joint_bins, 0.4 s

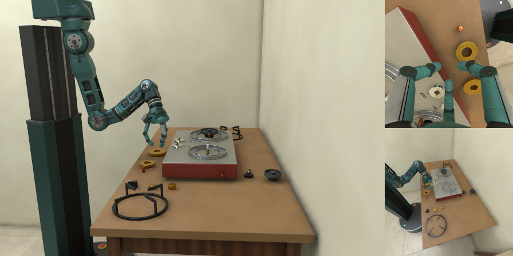R joints -26 5 125 -33 -102 -139, 400 92 117, 1 1 -100, -87 50 0, 39, tips 0 -27 152, 24 14 152, -24 14 152. Torso joints 760. Base. Camera 1165 -1065 527, -45 86 -24, 89 46 -1

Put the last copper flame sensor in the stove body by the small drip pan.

167 93 134 144 164 123 46 128 129 127 126 127 126 130 127 126 128 128 128 128
